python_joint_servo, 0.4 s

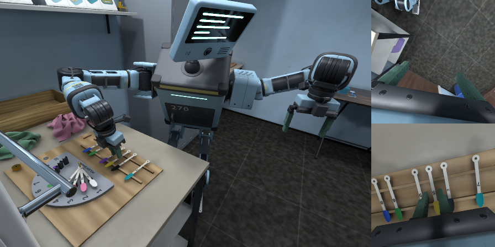R joints 136 52 -101 110 107 -87 78, 465 -238 46, -19 8 -98, 38 93 0, 22. L joints 35 111 23 112 118 -101 29, 392 436 231, 0 0 -100, 0 100 0, 110. Torso joints 262. Base. Camera 1006 107 548, -86 -12 -50, -17 98 7
right.servo_j([2.379, 0.905, -1.768, 1.918, 1.864, -1.526, 1.369])
right.gripper.move(0.022)
left.servo_j([0.609, 1.934, 0.400, 1.957, 2.059, -1.762, 0.511])
left.gripper.move(0.110)
torso.move(0.262)
base.move(0.000, 0.000, 0.000)

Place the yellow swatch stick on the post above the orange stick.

right.servo_j([2.348, 0.902, -1.777, 1.917, 1.836, -1.498, 1.376])
right.gripper.move(0.017)
